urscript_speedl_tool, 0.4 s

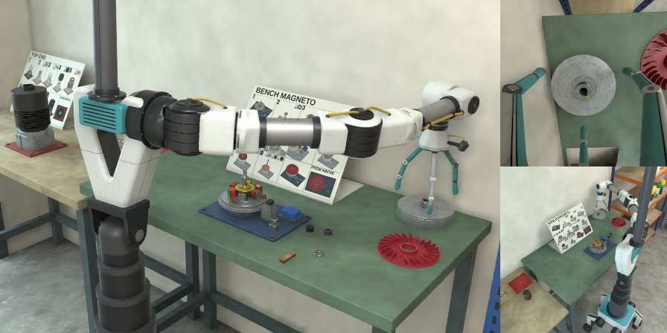R 509 728 1567, 0 100 0, -95 0 -32, 173, tips 0 -93 200, 81 47 200, -81 47 200. Base. Camera 791, 0 38 92, 100 -1 0

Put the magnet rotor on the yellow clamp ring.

speedl(in_tool([0.000, -0.001, 0.090, 0.00, 0.00, 0.00]), a=5)
rq_move(22)
set_thumb([0.000, 0.014, 0.000])
set_index([-0.012, -0.006, 0.000])
set_middle([0.007, -0.004, -0.001])
set_base([0.000, 0.000, 0.000])
